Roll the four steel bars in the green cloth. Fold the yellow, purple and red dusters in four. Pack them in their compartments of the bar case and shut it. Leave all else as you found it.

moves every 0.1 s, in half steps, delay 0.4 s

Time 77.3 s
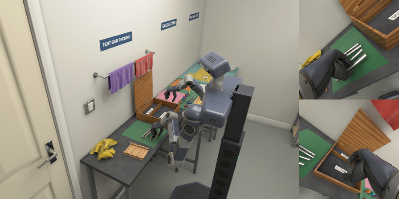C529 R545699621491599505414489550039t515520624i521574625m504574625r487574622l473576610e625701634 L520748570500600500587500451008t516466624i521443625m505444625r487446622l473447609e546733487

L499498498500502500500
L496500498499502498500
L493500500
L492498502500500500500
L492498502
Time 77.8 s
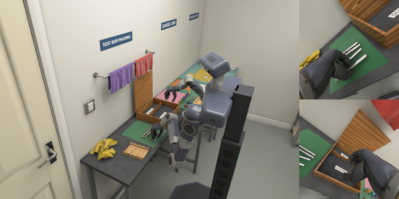C529 R545699621491599505414489550039t515520624i521574625m504574625r487574622l473576610e625701634 L520750570500600500587500451008t515467624i521443625m505444625r487446622l473447609e547734486

L494500501
L494500501
L493500504
L495500503
L496502500t499487496i500507498m500504498
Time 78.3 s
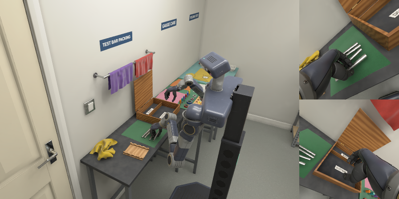C529 R545699621491599505414489550039t515520624i521574625m504574625r487574622l473576610e625701634 L518750571500600500586500450008t515467624i521443625m505444625r487446622l473447609e546733487

Lt500496499i500502499m500501499r500501500
Lt500501500i500499500m500499500r500499500l500499500
Lt500502500i500498500m500497500r500497500l500497500
Lt499502499i500497500m500496500r500496500l500496500
Li500497500
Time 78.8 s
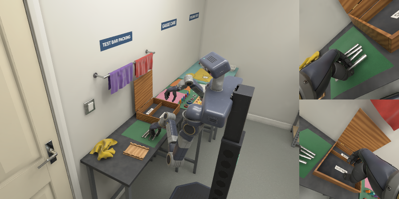C529 R545699621491599505414489550039t515520624i521574625m504574625r487574622l473576610e625701634 L516750572500600500586500450008t515467624i521443625m505445625r487446622l473447609e545733488

Lt500501500i500498500
Lm500497501
hold
Lm500497502
hold
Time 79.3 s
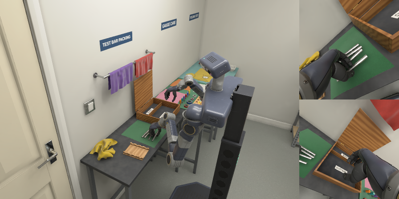C529 R545699621491599505414489550039t515520624i521574625m504574625r487574622l473576610e625701634 L516750572500600500586500450014t515470624i521440625m505443624r487442622l473443609e545733488

Lm501497502
Lm501496501r500499500l500499500
L502498499
L502492499t500502500i500497500m500492501r500494500l500495500
L501484497i500496500m499492501r500492500l500493500
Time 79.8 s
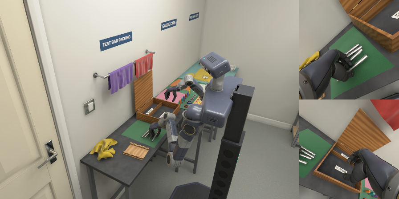C529 R545699621491599505414489550039t515520624i521574625m504574625r487574622l473576610e625701634 L516750572500600500586500450015t515471625i521439625m505441625r487442622l473442609e545733488

L501478497t500501500m499497500r500494500l500493500
L501484497m499501499l500494500
hold
hold
L502498499t500501500i500498500m500499500r501499500l499498500
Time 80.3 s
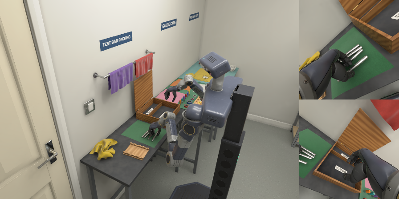C529 R545699621491599505414489550039t515520624i521574625m504574625r487574622l473576610e625701634 L516748572500600500586500450022t515472625i521437625m505434626r487437622l473438609e544733489

L500498500t500503500i500496500m500497500r501496500l499497500
L497496499
L496494500t500504500i500497500m500497500r500496500l500497500
L497494502t500504500i500497500m500496500r500497500l500496500
L497496502t500504500i500497500r500497500l500496500
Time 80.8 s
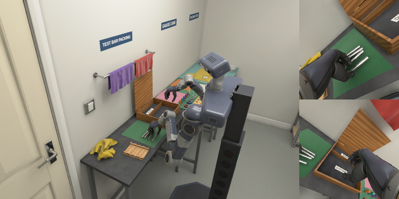C529 R545699621491599505414489550039t515520624i521574625m504574625r487574622l473576610e625701634 L516746572500600500586500450023t515472624i521434625m504434625r487434622l473431609e543732490

L497496502t500505500i500495500m500495500r500496500l500495500
L497494502
Lt500505500i500495500m500495500r500495500l500495500
L496496500m500497500l500497500
L496496500t500505500i500495500m500495500r500495500l500495500
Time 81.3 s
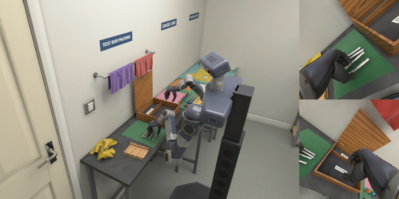C529 R545699621491599505414489550039t515520624i521574625m504574625r487574622l473576610e625701634 L515745573500600500586500450035t515478624i521429625m504428625r488428622l472425609e541732491

L497496502t500503500i500497500m500497500l500497500
L497498502t500506500i500495500m500495500r500495500l500495500
L496498500t500503500i500497500m500497500l500497500
L496498500t500506500i500494500m500494500r500494500l500496500
L497498502t500503500i500497500m500497500r500497500
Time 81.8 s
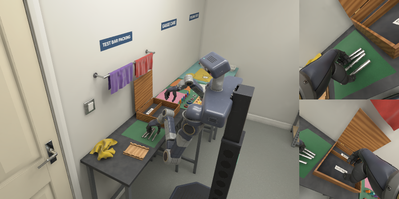C529 R545699621491599505414489550039t515520624i521574625m504574625r487574622l473576610e625701634 L514744574500600500586500450048t515485624i521422625m504421625r488421622l472418610e540731492

L497500502t500506500i500494500m500494500r500495500l500495499
L496500500t500504500i500497500m500497500l500497499
L494500501t500506500i500494500m500494500r500494500l500496499
L494500501m500497500l500497499
L497500502t500506500i500494500m500494500r500494499l500496498
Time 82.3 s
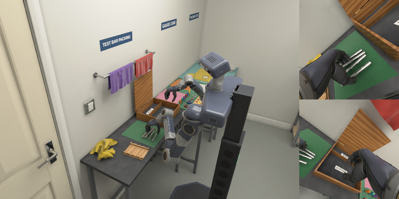C529 R545699621491599505414489550039t515520624i521574625m504574625r487574622l473576610e625701634 L513744575500600500586500450061t515491625i521415625m504415625r488414622l472413609e539731493

L497498502l500497499
L496500500t500506500i500495500m500494500r500495500l499494497
L496500500i500496500r500496500l499494497
L496500500t500505500i500495500m500495500r500495500l500494497
L494500501t500504500i500496500m500496500r500496500l500494497
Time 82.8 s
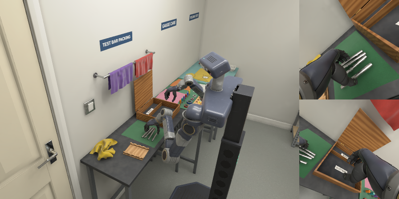C529 R545699621491599505414489550039t515520624i521574625m504574625r487574622l473576610e625701634 L511745576500600500586500450077t515499625i521407625m504407625r488406622l473408608e538730493

L494502501t500505499i499496500m500495500r500495500l499494497
L496502500i500496500m500495500r500496500l499494497
L497502502t501504499i500497499m500496500r500496500l499494497
L496502500i500498499m500497500r500497500
L497502499t500503499i500497499m500497500r500497500l499496498
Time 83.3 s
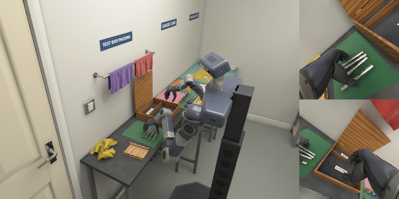C529 R545699621491599505414489550039t515520624i521574625m504574625r487574622l473576610e625701634 L510745577500600500586500450092t514507624i521399625m504400625r488399622l473403606e537730494

L497502499l500498499
Lt500501500
hold
hold
hold
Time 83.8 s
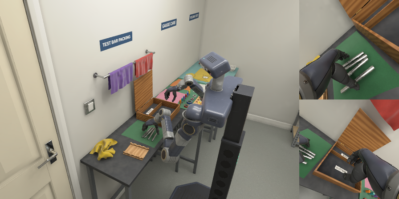C529 R545699621491599505414489550039t515520624i521574625m504574625r487574622l473576610e625701634 L508746578500600500586500450096t515512623i521397625m504394626r487393622l472396602e537730494

L501506495501500502500
L500512493
L500516493
L499514494
L500512496
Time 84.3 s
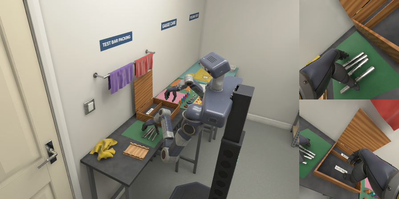C529 R545699621491599505414489550039t515520624i521574625m504574625r487574622l473576610e625701634 L508746578500600500586500450096t515513623i521395624m504393625r487393622l472395602e537730494

L501508497
hold
hold
Lt500498501i500501500r500503500l500502501
Lt500493502i500503501m500502500
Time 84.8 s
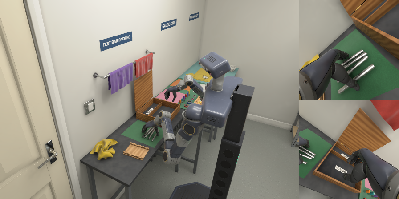C529 R545699621491599505414489550039t515520624i521574625m504574625r487574622l473576610e625701634 L508750577500600500586500450096t515512623i521395624m504393625r487393622l472395602e539731492

Lt500496501i500503501m500504500r500503500
Lt500497501m500502500r500503500l500502501
Lt500494502i500503501m500503500r500505500l500503502
Lt500498500i500502500m500505500l500501501
Lr500502500
Lt500504499i500498499l500501501
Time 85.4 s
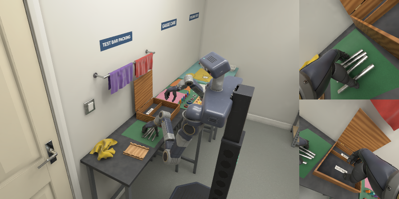C529 R545699621491599505414489550039t515520624i521574625m504574625r487574622l473576610e625701634 L508750577500600500586500450095t515507624i521399626m504395625r487396622l472397603e540731492

Lt500497501
Lt500491501i500497499m500501500
Lt500499500i500495498m501500500
Lt500504499i500496498m501500500
Lm500502500r500502500l500501501
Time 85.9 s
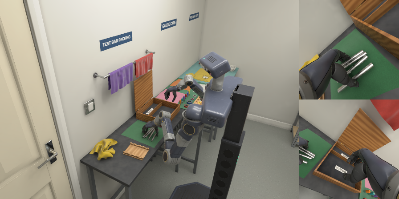C529 R545699621491599505414489550039t515520624i521574625m504574625r487574622l473576610e625701634 L508750577500600500586500450088t515506625i521405627m504401625r488401622l472399604e539731492

hold
Lr500502500l500502501
Lt500501500
Lt500498500i500492498
Lt500493501i500495499m500502500
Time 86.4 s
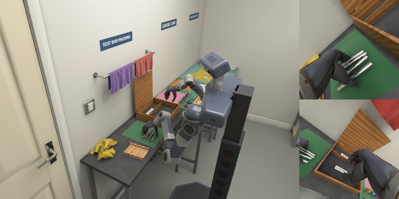C529 R545699621491599505414489550039t515520624i521574625m504574625r487574622l473576610e625701634 L508750577500600500586500450087t515505625i521405627m505402625r488401622l472401605e539731492

Lt500497500i500497499m500501500
hold
Li500502499m500499500
Li500503500
Lt500499500i500499500m500501500r500503500l500502501
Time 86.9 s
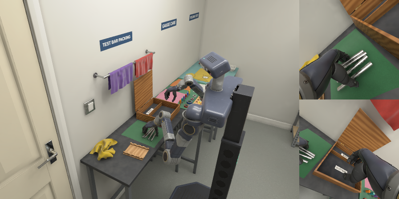C529 R545699621491599505414489550039t515520624i521574625m504574625r487574622l473576610e625701634 L508750577500600500586500450087t515503625i521400626m504404625r488403622l472403606e540731492

Lt500494501i500500501m500503500
Lt500498500i500503500m500502500
Li500503500
Li500501499
Li500501499
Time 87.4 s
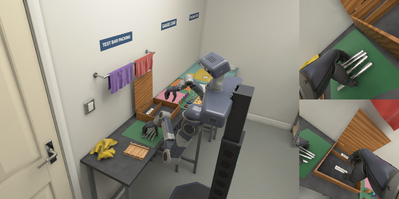C529 R545699621491599505414489550039t515520624i521574625m504574625r487574622l473576610e625701634 L508750577500600500586500450085t515503625i521402626m504404625r488404622l472403606e540731492

Lt500498500i500499500m500501500
Lt500492501i500502501m500503500
Lr500502500l500502501
Lt500491501i500504501m500504500r500504500l500503501
Lt500493500i500503500
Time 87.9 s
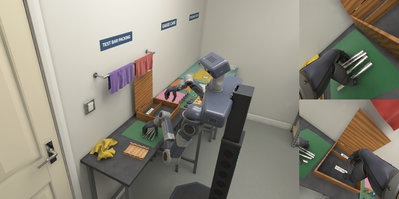C529 R545699621491599505414489550039t515520624i521574625m504574625r487574622l473576610e625701634 L508750577500600500586500450080t515500625i521405626m504406625r488406622l473405607e539731492

hold
Lt500496500i500503500m500503500r500502500l500501501
Lt500496500i500503500m500504500r500503500l500503501
Lt500507499i501499499m500499500r500501500l500501500
Lt500507499i501495499m499500500r500502500l500501500
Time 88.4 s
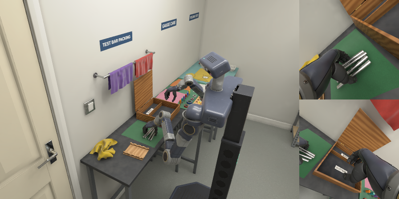C529 R545699621491599505414489550039t515520624i521574625m504574625r487574622l473576610e625701634 L508750577500600500586500450067t515490626i520408627m504409625r488409622l473408608e539731492

Lt500501499i500497500m500501500
Lt500492500i500502501m500504500l499498499
Lt500489500i500505501m500504500r500501500
Lt500491500i500505500m500505500r500502500l499499499
Lt500497499r500503500l499500499
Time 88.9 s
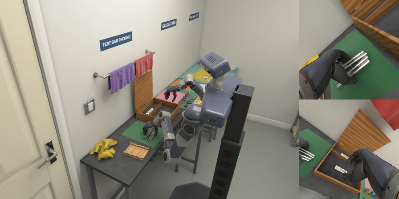C529 R545699621491599505414489550039t515520624i521574625m504574625r487574622l473576610e625701634 L508750577500600500586500450070t515493625i521406626m504410625r488412621l474414610e540731492

Lt500496499i500503499m500504499r500503500l499499499
Lt500500499i500500499l499498499
Lt500497500i500501500l499497498
Lt500501500i500499500m500501500l499497498
Lt500497500i500501500l499496498
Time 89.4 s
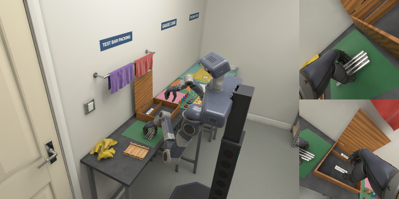C529 R545699621491599505414489550039t515520624i521574625m504574625r487574622l473576610e625701634 L508750577500600500586500450055t515484624i521412626m504415625r488415622l474417611e539731492

Lt500497500l499496498
Lt500491499i500506500m500506500r500503500l499499498
Li500506500m500507500r500506500l499502498
Lt501492499i500506500m500507500l499504498
Lt501491499m500507500r500504500l499503499
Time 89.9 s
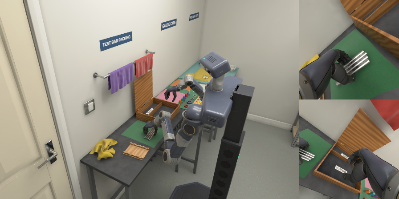C529 R545699621491599505414489550039t515520624i521574625m504574625r487574622l473576610e625701634 L508750577500600500586500450053t515483624i521413626m504416625r488416622l474418611e539731492

Lr500503500
Lt500490498l500501500
Lt500504500i500505499m500502499r500499500l500498500
Lt500505500r500498500
Li500506500m501502500l500498500
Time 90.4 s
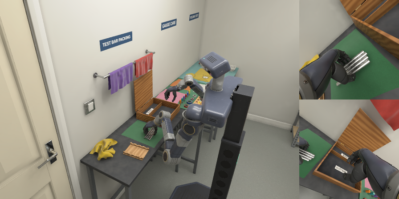C529 R545699621491599505414489550039t515520624i521574625m504574625r487574622l473576610e625701634 L508750577499600500586501450049t515482624i521417626m504419626r488422622l472421609e539731492

Lt499502500i500505500m501502500
hold
hold
Lt500499500i500504500m500501500
Lt500498500
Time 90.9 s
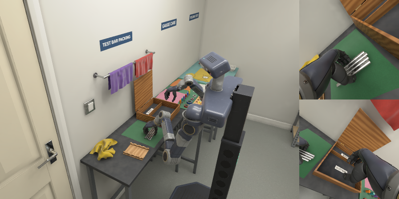C529 R545699621491599505414489550039t515520624i521574625m504574625r487574622l473576610e625701634 L508750577500600500586500450051t515487624i521420625m504421625r488421622l472419609e539731492

hold
L501502497t500496500i500502500r500506500l500506500
L501502497500502500500t500491500i500504500m500502500
L500502496500504500500
L501502497500508500500
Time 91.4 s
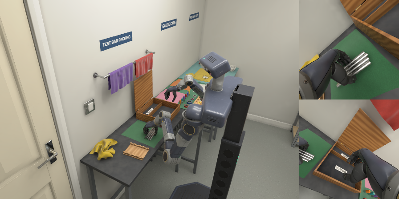C529 R545699621491599505414489550039t515520624i521574625m504574625r487574622l473576610e625701634 L508750577500600500586500450051t515488624i521421625m504422625r488421622l473419609e539731492

L501504497500510500500i500505499
L501504497500510500500i500506499
L501504497500510500500
L501502497500510500500i500505500
L501502497500510500500
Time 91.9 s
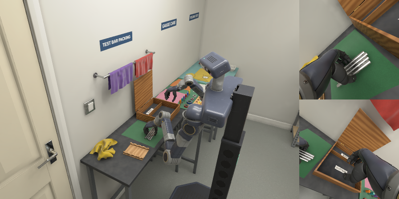C529 R545698621491599505414489550039t515520624i521574625m504574625r487574622l473576610e625701634 L508750577499600500584501446050t515486625i521421626m504422625r488426622l473425609e540731491

L499504498500510500500
L499504498500508500500
L501504497500506500500t498493499
hold
hold
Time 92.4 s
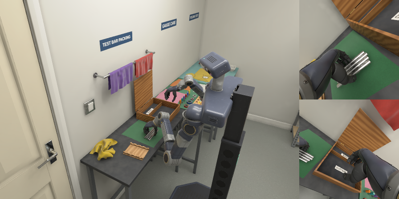C529 R545699621491599505414489550039t515520624i521574625m504574625r487574622l473576610e625701634 L508750577500600500579500439050t516486625i521421626m504422625r488426622l473425609e540731490

L501502497500502500500
hold
hold
hold
L499504498499500498500
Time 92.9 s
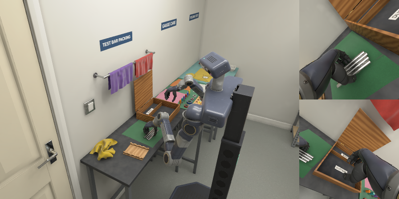C529 R545699621491599505414489550039t515520624i521574625m504574625r487574622l473576610e625701634 L508750577499600500577501436050t515487624i521421626m504422625r488426622l473425609e540732489

L499506498499498498500
L499504498499496498500
L501504497500494500500
hold
L501504497500498500500t499494500i500503500
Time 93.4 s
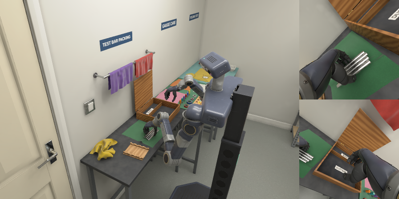C529 R545698621491599505414489550039t515520624i521574625m504574625r487574622l473576610e625701634 L508750577500600500577500436050t515486624i521421626m504422625r488426622l473425609e540731489

Lt500498500i500501500m500501500
L501502497t500501500i500499500m500499500r500499500l500499500
Lt501502500i500498500m500498500r500498500l500497500
L501500497t500503500i500497500m500496500r500497500l500496500
hold
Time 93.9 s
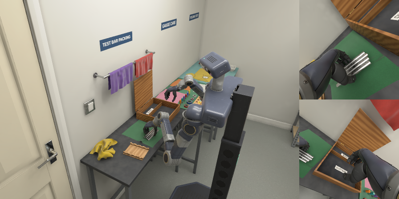C529 R545699621491599505414489550039t515520624i521574625m504574625r487574622l473576610e625701634 L508750577500600500579500439050t514487624i521421626m504422625r488426622l473425609e540731490

L501496497t500501500r500498500
L501488497i500499500r500495500l500496500e488494503
L499478498t501497500i500501500l500495500
L500470496m500501500
L500468493500502500500
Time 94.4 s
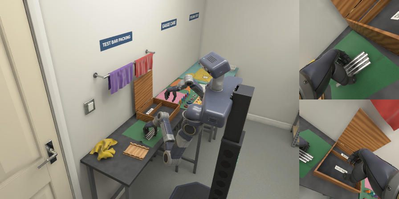C529 R545699621491599505414489550039t515520624i521574625m504574625r487574622l473576610e625701634 L508750577500600500579500439057t514490624i521418626m504418625r488423622l473421609e540731490

L501478495
L502492496500502500500
hold
hold
R501506486500498500500 L500494488500502500500r500501500l500501500
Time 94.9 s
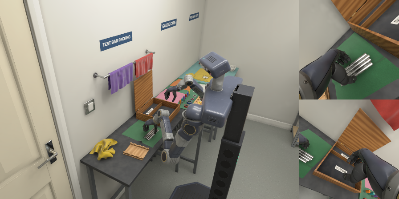C529 R545699621491599505414489550039t515520624i521574625m504574625r487574622l473576610e625701634 L508744576500600500579500439054t515488624i521419626m504419625r488418622l473416609e537730491

R501512474500494500500t500501500 L499490479r500502500l500502500
R498518462499490498500i500499500m500499500 L499488470503504501500t500495500i500503500m500501500
R498524453501488497500t501500500i500499500m500501500r500499500l500499500 L499486463503508501500t500497500m500503500r500503500l500503500
R497530448501486497500t501505500i500497500m500499500 L501486458501508502500t500497500i500502500m500501500
R496536446499486498500t500502500i500498500m500497500r500498500l500498500 L501488458501508502500t500493499i500504499m500503499r500503500l500503500
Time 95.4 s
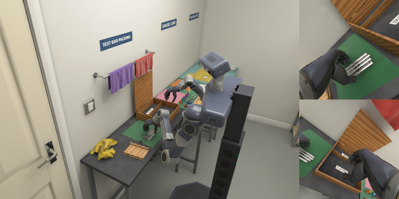C529 R545700619491599505413489549039t515520624i521574625m504574625r487574622l473576610e625702633 L508743575500600499578499437054t515488624i521419626m504419625r488419622l473417609e537730491

R494538446499486498500t500505500i500497500m500498500 L502490460501510502500t500499500i500501500m500501500
R490538448499484498500t499500500i500499500m500497500r500498500l500498500e498518485 L503492461501510502500t500496500i500503500m500502500r500503500l500503500
R488540452499484498500t500504500i500497500m500499500 L505492465501508502500t500500501i500502500m500502500
R485542455499486498500t500499500i500499500m500498500r500498500l500498500 L506494466500508500500t500498500i500502500m500501500r500503500l500503500
R481542456499486498500t500503500i500498500 L505496469500508500500t500493499i500504500m500502500
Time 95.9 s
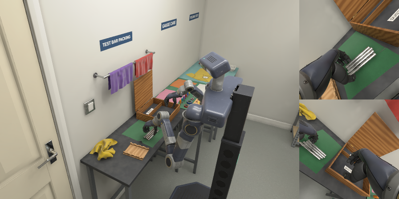C529 R544708607492600503408491538033t515523624i521571625m504572625r487573622l473575610e623707630 L508740565499600501573502432044t515481624i521423625m504422625r488423622l473421609e543733485

R479544457501484497500t500499500i501500500m500501500r500498500l500498500 L506498471501508502500t500497500i500504500m500504500r500503500l500503500
R479546457501484497500t500504500i500498500m500499500 L508498474501510502500m500505500
R479548457499484498500t500499500i500499500m500497500r500498500l500498500 L510500478501510502500t499500500i500503500m500504500r500503500l500503500
R480548463499484498500t500504499i500498500m500499500e501510490 L511504480501508502500t500499500i500501500m500499500
R483550468499486498500t500499500i500501500m500498500e505508492 L509506481500508500500t500494499i500503500m499500500r500503500l500503500
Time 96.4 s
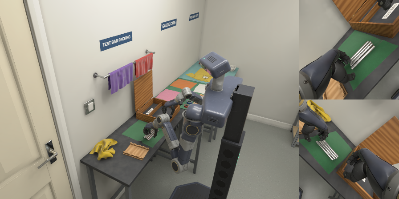C529 R540719594494600502403494524028t515526624i521568625m504570625r487570622l473572610e622713625 L509738556498600502568503426036t515477624i521427625m504424625r488426622l473424609e552735480

R489550477500490500500i500501500e512508488 L510508485500508500500t500499500i500501500
R491546484m500499500 L509510488500508500500t500496500i500503500m500502500r500502500l500502500
R494538490 L508510490500506500500t500500501i500501500m500503500
R497530495i500499500 L507508491500504500500t500499500m501500500
R499516498 Lt500495499i500503500m500502500
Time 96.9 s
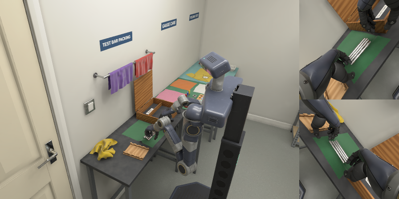C529 R535733584496600501401496510025t515528624i521567625m504568625r487568622l473570610e621716622 L511739551498600503561504421030t515474624i521431625m504427625r488430622l473429609e562735477

Lt500501500i500501500m500503500
Li500499500
Li500499500
Lt500501500i500499500
hold
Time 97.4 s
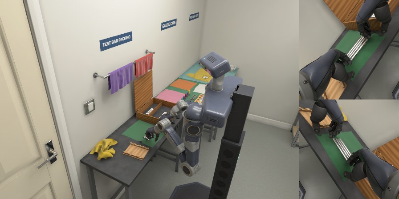C529 R533741583496600501401496509026t515527624i521567625m504567625r487568622l473570610e624718619 L513741549498600503558504418024t515471624i521434625m504430625r488432622l473430609e568735476

hold
R500500500
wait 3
R501504497 L498504501501502502500
R499512498 L496512505
R499520498498498501500 L494518506
R499524498 L493524504
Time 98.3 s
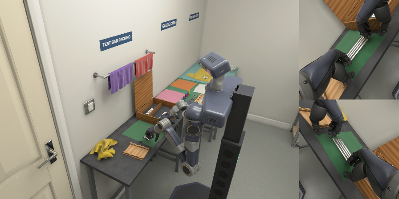C529 R533741583496600501401496509026t515527624i521567625m504567625r487568622l473570610e625718619 L513741549498600503558504418026t515473624i521433625m504433625r488432622l473430609e567735476

R500524500 L497526502
R500522500 L500524500
R500520500 L500520500
R501514497 L500516500
R501508497
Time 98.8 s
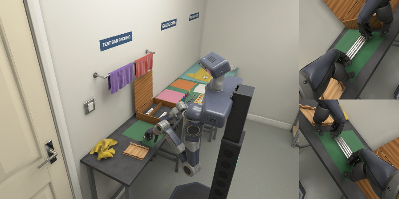C529 R533746583495600500400495508026t515527624i521567625m504567625r487568622l473570610e626718618 L511746551497600504557504418026t515473624i521433625m504433625r488432622l473430609e569735476

hold
hold
hold
R502500499 L501500497
R502502499 L501502497
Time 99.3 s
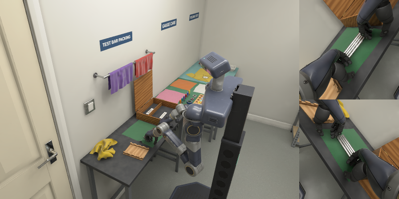C529 R532750583495600500400495508026t515527624i521567625m504567625r487568622l473570610e628718618 L511750551497600504557505418026t515473624i521433625m504433625r488432622l473430609e572735476

R502504499 L502504499
R502506499 L502504499
R502506499 L502506499
Rt500499500
hold
Rt500498501 L500506500
Rt500501500i500499500r500494500l500494500 Lt500498500i500501500r500506500l500506500
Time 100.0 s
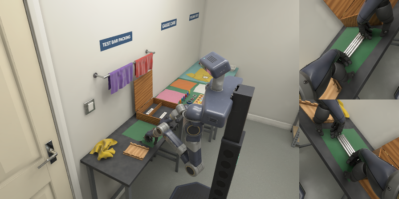C529 R532751583495600500400495508025t515527624i521567625m504567625r487568622l473570610e629718618 L511751551497600504557505418025t515473624i521433625m504433625r488432622l473430609e573735476

R497504499t501509498i500495499m500498499 L500506500t501491498i500505499m500502500
Rt502516496i500491498m500495499 L499506503t502484496i499509498m500504499
R496504500t503524492i499487496m500493498l500498500 L498506504t503476492i499513496m500507498
R496502500500500500500t502520492i499489496m500493498r500498500l500498500 L498502504t502484495i500508498r500502500l500502500
R497500499i500491497m500494498r500497500l500496500 L498500501t501490496i500506498m500504499r500503500l499503500
